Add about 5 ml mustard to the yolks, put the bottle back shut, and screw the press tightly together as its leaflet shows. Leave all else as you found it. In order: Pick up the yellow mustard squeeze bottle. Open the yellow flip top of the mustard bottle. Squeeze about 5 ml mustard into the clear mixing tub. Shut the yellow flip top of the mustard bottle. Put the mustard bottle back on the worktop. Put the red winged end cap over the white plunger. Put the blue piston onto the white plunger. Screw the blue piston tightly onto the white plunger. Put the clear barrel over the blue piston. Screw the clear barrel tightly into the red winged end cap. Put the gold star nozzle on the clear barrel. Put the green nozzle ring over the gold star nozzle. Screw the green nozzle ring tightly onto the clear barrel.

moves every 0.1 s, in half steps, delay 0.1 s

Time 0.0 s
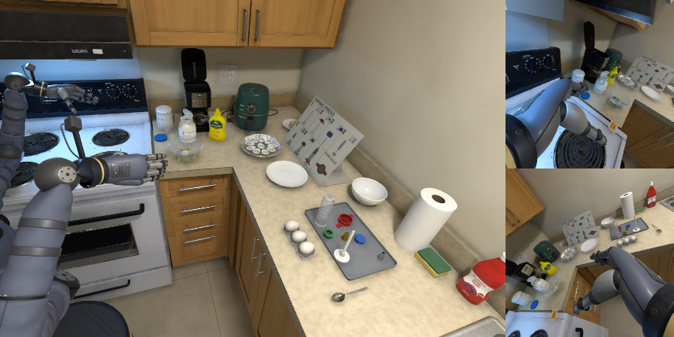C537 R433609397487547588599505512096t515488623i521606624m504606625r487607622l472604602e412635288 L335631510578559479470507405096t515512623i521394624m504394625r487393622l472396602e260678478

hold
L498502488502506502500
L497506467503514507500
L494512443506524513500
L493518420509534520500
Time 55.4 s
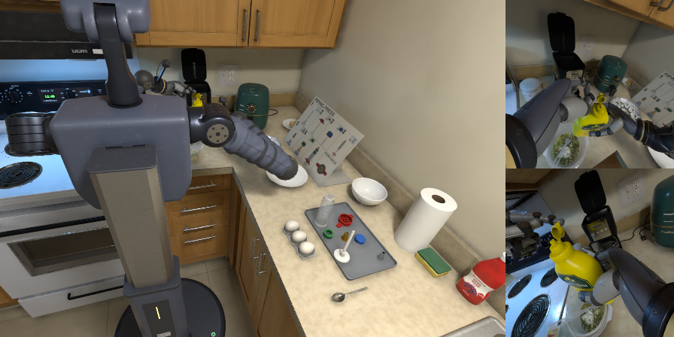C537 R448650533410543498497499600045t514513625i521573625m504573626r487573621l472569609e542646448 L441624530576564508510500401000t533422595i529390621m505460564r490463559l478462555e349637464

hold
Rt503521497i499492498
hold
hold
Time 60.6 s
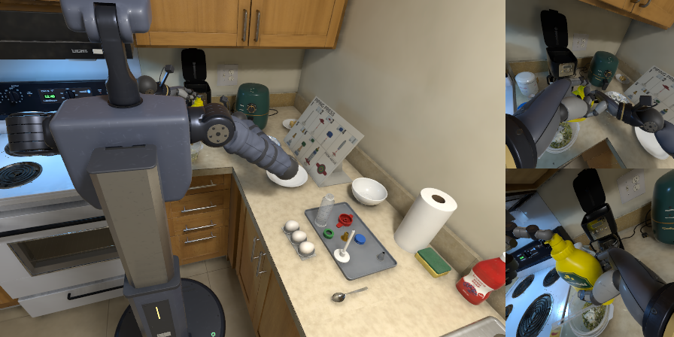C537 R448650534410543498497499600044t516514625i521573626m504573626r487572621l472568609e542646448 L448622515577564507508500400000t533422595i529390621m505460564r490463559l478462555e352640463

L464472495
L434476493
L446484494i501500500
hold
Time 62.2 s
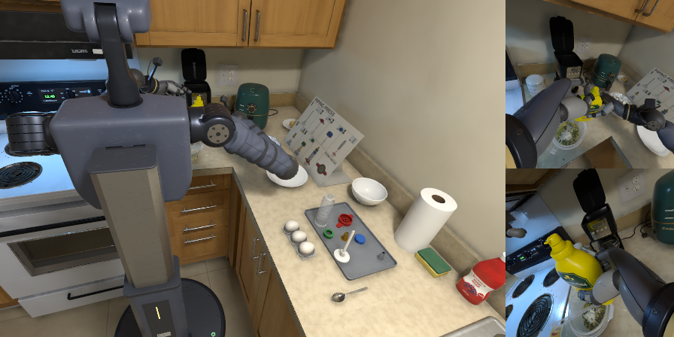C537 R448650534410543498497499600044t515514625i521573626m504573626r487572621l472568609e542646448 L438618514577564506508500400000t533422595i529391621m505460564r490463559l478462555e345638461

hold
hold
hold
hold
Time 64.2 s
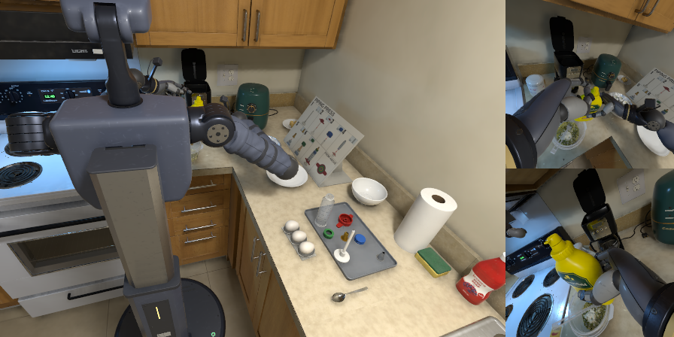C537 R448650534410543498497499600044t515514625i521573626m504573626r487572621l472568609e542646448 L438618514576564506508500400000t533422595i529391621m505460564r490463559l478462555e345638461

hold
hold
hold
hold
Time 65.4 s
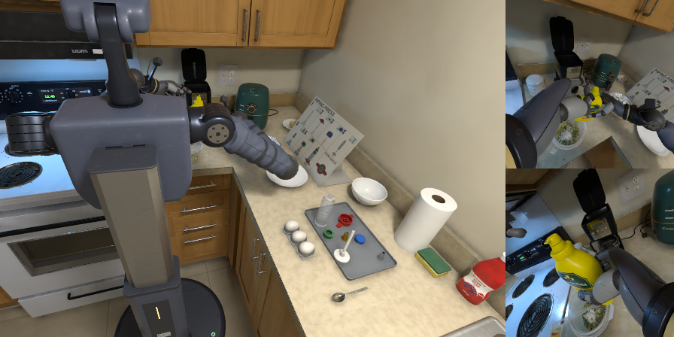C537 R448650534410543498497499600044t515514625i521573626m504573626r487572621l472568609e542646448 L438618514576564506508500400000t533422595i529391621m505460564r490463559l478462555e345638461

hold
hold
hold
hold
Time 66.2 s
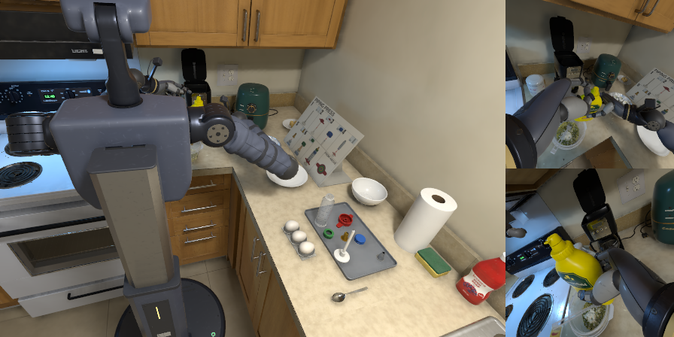C537 R448650534410543498497499600044t515514625i521573626m504573626r487572621l472568609e542646448 L438618514576564506508500400000t533422595i529391621m505460564r490463559l478462555e345638461

hold
hold
hold
hold
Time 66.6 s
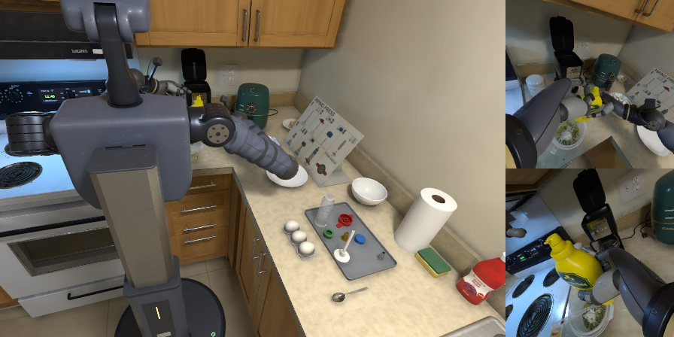C537 R448650534410543498497499600044t515514625i521573626m504573626r487572621l472568609e542646448 L438618514576564506508500400000t533422595i529391621m505460564r490463559l478462555e345638461

hold
hold
hold
hold
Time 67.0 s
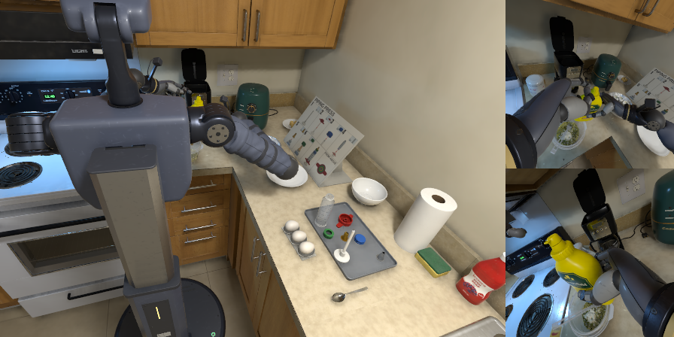C537 R448650534410543498497499600044t515514625i521573626m504573626r487572621l472568609e542646448 L438618514576564506508500400000t533422595i529391621m505460564r490463559l478462555e345638461

hold
Rt501533492i500484496m501488496r500497500
hold
hold
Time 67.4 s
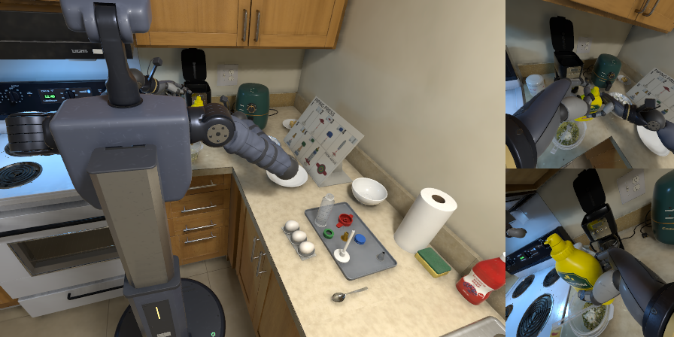C537 R448650534410543498497499600044t515514625i521573626m504573626r487572621l472568609e542646448 L438618514576564506508500400000t533422595i529391621m505460564r490463559l478462555e345638461

hold
hold
hold
R508510517498502498500t502532493i500485497m500489497r500496499 L477494489502500502500e466480497
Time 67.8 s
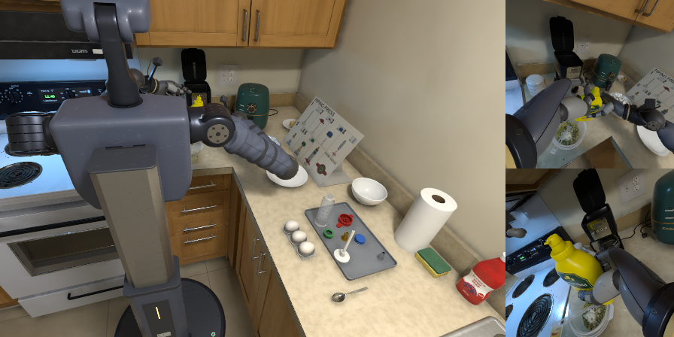C537 R448650534410543498497499600044t515514625i521573626m504573626r487572622l472568609e542646448 L438618514576564506508500400000t533422595i529391621m505460564r490463559l478462555e345638461

R518524541499504496500t502529494i500487497m500490497 L451486479501502504500e443478488
R527538565497508493500t501527494i500488497r500497499 L422480467499502504500e431484474
R533548581495510493500t501526495m501491497 L403476458499502504500e423484463
R538554588495510491500t501525496i500489498 L395472455501502506500
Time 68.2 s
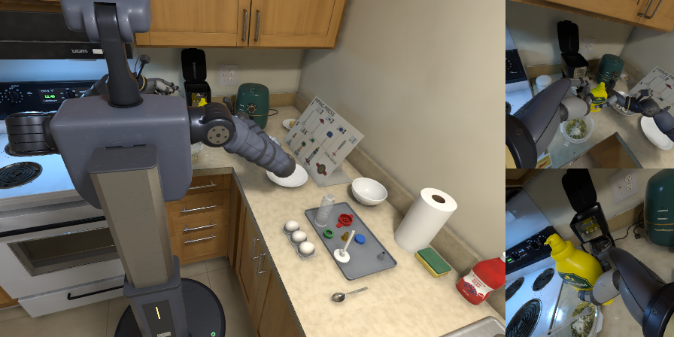C537 R454659547411546501502502600045t515513625i521573625m504573626r487572621l472568609e538647454 L423614508574566506508501400000t533422595i529391621m505460564r490463559l478462555e330634456

R540554589495512491500t501524496r501498500 L394472452501502506500
R540554587495512491500i500490498 L394472452501502506500
R538552584495510491500t501524496m500492498 L394474452501502506500
R532546571497510493500 L393474454501502506500
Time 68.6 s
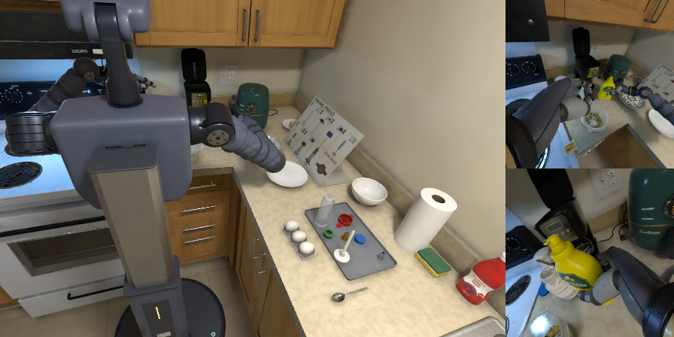C537 R462672567415552505509505599045t515513625i521573625m504573626r487572622l472568609e529650464 L400608498571570507507503400000t533422595i529391621m505460564r490463559l478462555e312630442

R523540554497508493500t501523496 L393478456501502508500
R514536530 L390492466501504510500
R506530511 L388512478502504512500
R502524500t502523496 L392532494502504514500
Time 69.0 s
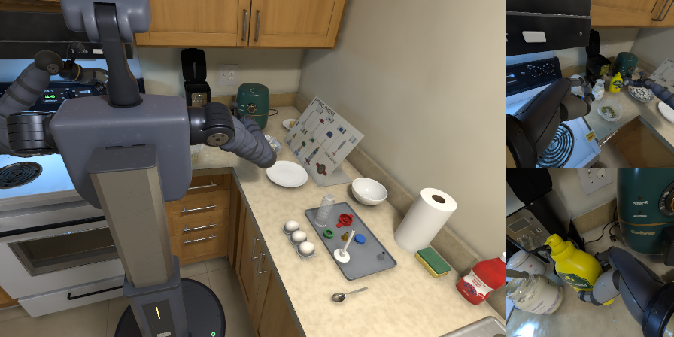C537 R466680575416554507513506599045t515513625i521573625m504573626r487572622l472568609e523651469 L375607491566575507505505400000t533422595i529391621m505460564r490463559l478462555e299626422

R500516498500502500500 L398546508504504517500
R502512498 L401554514504502517500
R502508498 L405556515504502517500
R500506498 L423546513504502515500
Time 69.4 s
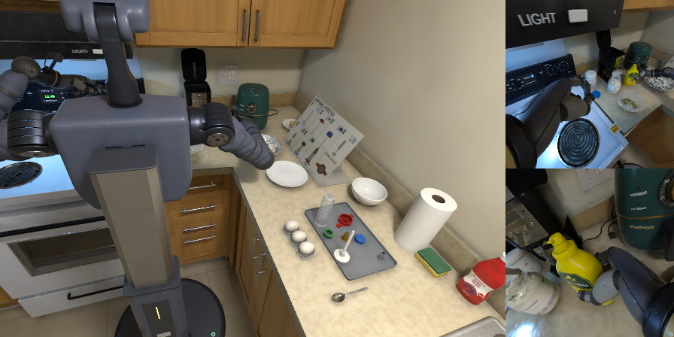C537 R466683575416554508513506599045t516513625i521573625m504573626r488572622l473567609e522652469 L353619493556582507502508400000t533422595i529391621m505460564r490463559l478462555e295626406

L444532510503500510500
L471518506
hold
hold
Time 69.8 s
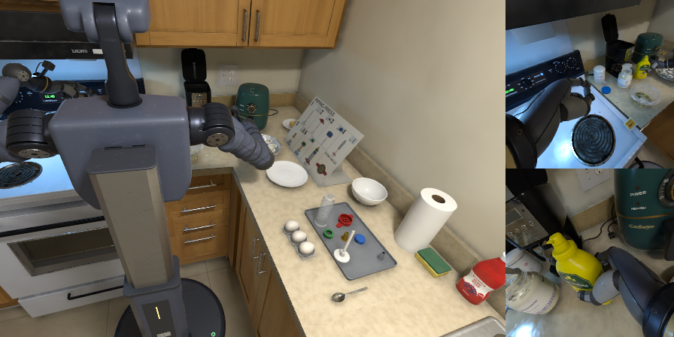C537 R466683575416554508514506599045t516513625i521573625m504573626r488572622l473567609e522653469 L345623495553584508501509400000t533422595i529391621m505460564r490463559l478462555e294626402

hold
hold
hold
L500500502
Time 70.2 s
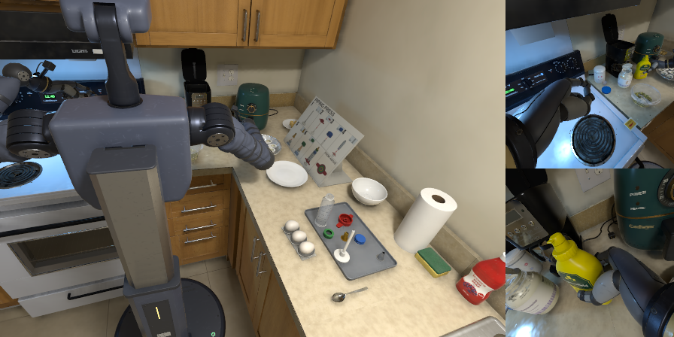C537 R466683575416554508514506599045t516513625i521573625m504573626r488572622l473567609e522653469 L345623495553585508502509400000t533422595i529391621m505460564r490463559l478462555e294626402

hold
Rt500522496 L500500502
hold
hold
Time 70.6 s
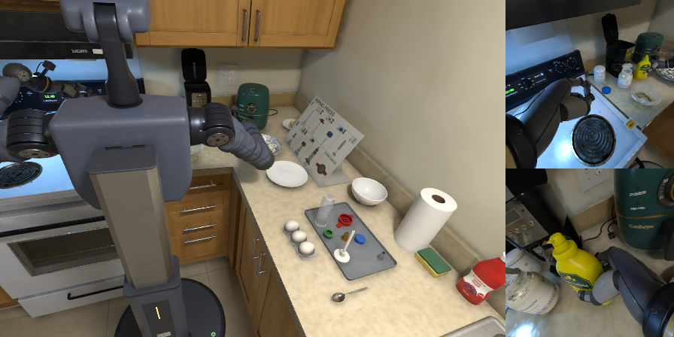C537 R466683575416554508514506599045t516513625i521573625m504573626r488572622l473567609e522653469 L345623495553585508502509400000t533422595i529391621m505460564r490463559l478462555e294626402

R498502500t500514498i500494499m500495498
R500498498500500500500t500502500i500499500m500499500r500499500l501500500
R510488497t500499500i500502500m500502500r500502500l500502500
R523474497t501498500i500503500m500503500r500503500l500503500
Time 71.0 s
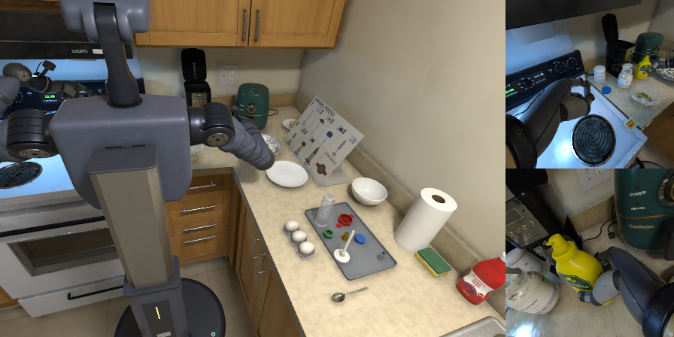C537 R467682574416554508513506599048t515511625i521573625m504574626r488572622l473568609e523652468 L345623495553585508502509400000t533422595i529391621m505460564r490463559l478462555e294626402

R535454497t501497500i500504500m500504500r500505500l500504500
R543444494t501495500i500508500m500509500r500510500l500510500
R545422496t500488499i500515500m500516500r500515500l500520500
R537404495t500488499i500516500m500516499r500516500l500520499
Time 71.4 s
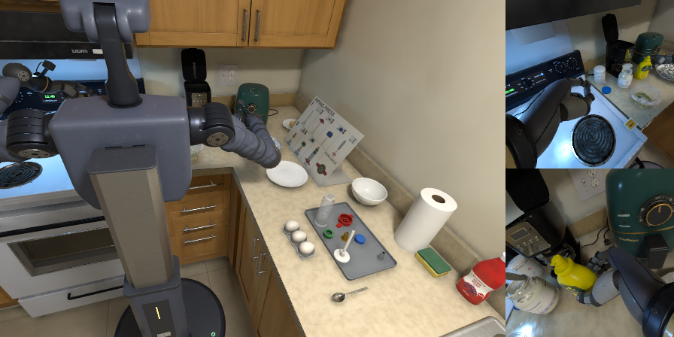C537 R475670574416554509514506599062t515505625i521582626m504583626r487583622l473580610e530647467 L345623495553585508502509400000t533422595i529391621m505460564r490463559l478462555e294626402

R517392492500496498500t500494500
R496392483501492496500m500504500l500506498
R472416456504482488500t500502500e535456499
R454450427505470480500t500502500
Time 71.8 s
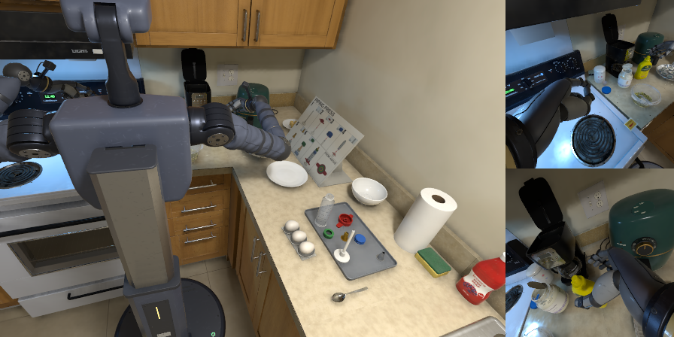C537 R475648569418558504507504600079t515499624i521593625m504594625r487593622l473594608e538637468 L345623495553585508502509400000t533422595i529391621m505460564r490463559l478462555e294626402

R444476409507462477500
R439490404510460475500
R437498402512460475500
R440500400513460478500
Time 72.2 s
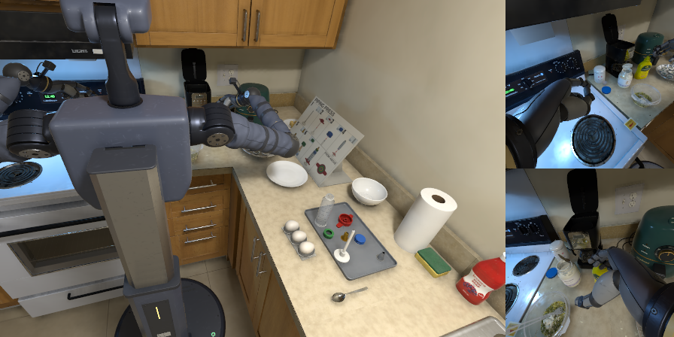C537 R463645547432572487479498598078t515500624i521593625m504593626r487593622l473594607e543632464 L345623495553585508502509400000t533422595i529391621m505460564r490463559l478462555e294626402

R440500400515460478500
R441498405517462480500
R452500424514470486500
R467504447509478491500
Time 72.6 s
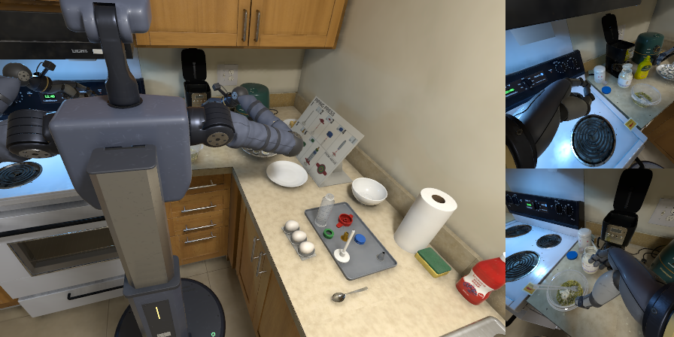C537 R452645527448583480454492588078t515500624i521593625m504593626r487593622l473594607e545630463 L345623495553585508502509400000t533422595i529391621m505460564r490463559l478462555e294626402

R484504473
R495502493500496498500
hold
hold
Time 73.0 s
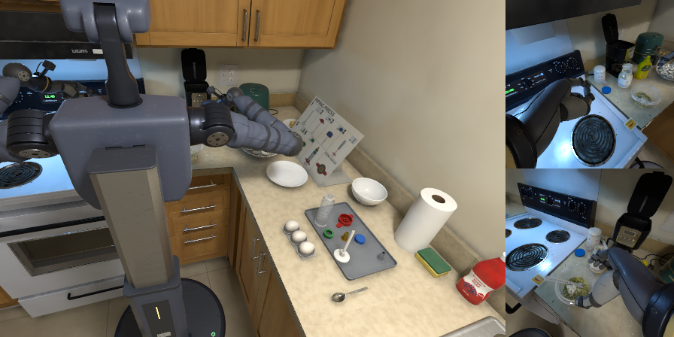C537 R449646524451585479449492586078t515500624i521593625m504593626r487593622l473594607e545630463 L345623495553585508502509400000t533422595i529391621m505460564r490463559l478462555e294626402

R500500500
hold
hold
hold
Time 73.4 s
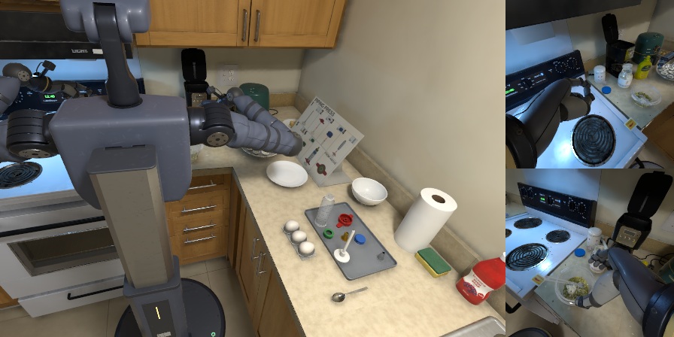C537 R449646524451585479449492586078t515500624i521593625m504593626r487593622l473594607e545630463 L345623495553585508502509400000t533422595i529391621m505460564r490463559l478462555e294626402

hold
hold
R500500500 B493500500
B480500500
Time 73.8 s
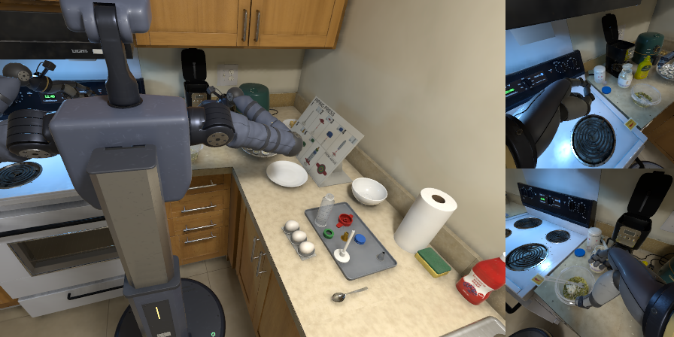C537 R450646524451585479449492586078t515500624i521593625m504593626r487593622l473594607e545630462 L345624495553585508502509400000t533422595i529391621m505460564r490463559l478462555e295626401

B466500500
B455500500
B447500500
B442500500
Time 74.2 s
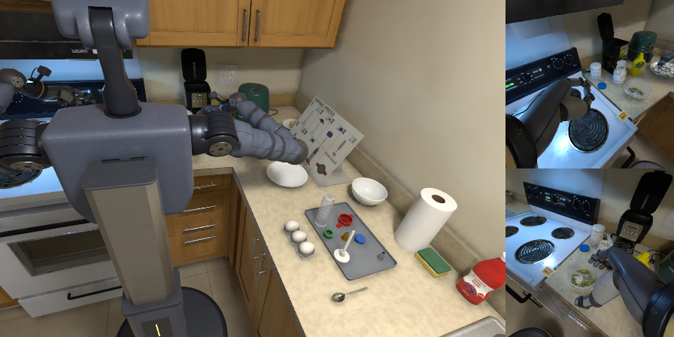C537 R455646505451585479449492585078t515500624i521593625m504593626r487593622l473594607e550630445 L351623476553585508501509400000t533422595i529391621m505460564r490463559l478462555e300626383

B441500499
B446500499
B454500500
B465500500
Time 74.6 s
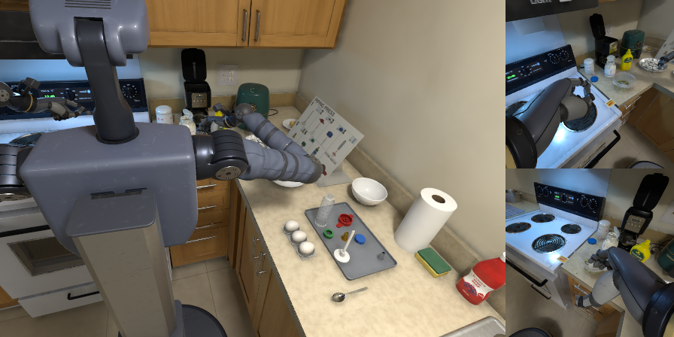C537 R462646482451585479449491586078t515500624i521593625m504593626r487593622l473594607e557630422 L357623453553585509501509400000t533422595i529391621m505460564r490463559l478462555e306626361

B478500500
B492500499
B500500496
R499504510 B503500490
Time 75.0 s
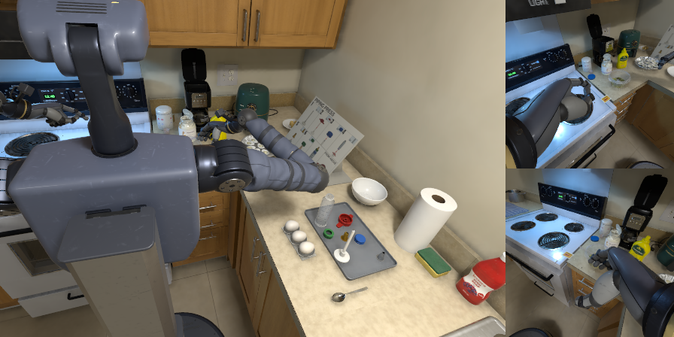C537 R463646477451585480449491586078t515500624i521593625m504593626r487593622l473594607e559630416 L359623448553585508501509400000t533422595i529391621m505460564r490463559l478462555e308626356

B503500482
B504500475
L505496497 B505500470
B506500464
